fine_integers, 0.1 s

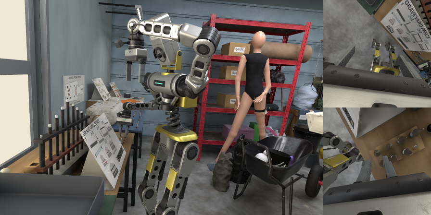R 192 -298 89, 25 24 -94, 70 -72 0, 32. L 357 188 505, 0 0 -100, 0 -100 0, 110. Base. Camera 733 967 541, -55 -82 -17, -83 55 7
19164,-29758,8939,-27553,-11172,-4855,3167,35746,18784,50508,31414,13,-1,11000,0,0,0

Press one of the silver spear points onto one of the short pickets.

19956,-29175,6139,-27546,-11177,-4860,3167,35747,18790,50507,31412,14,-3,11000,2,1,2
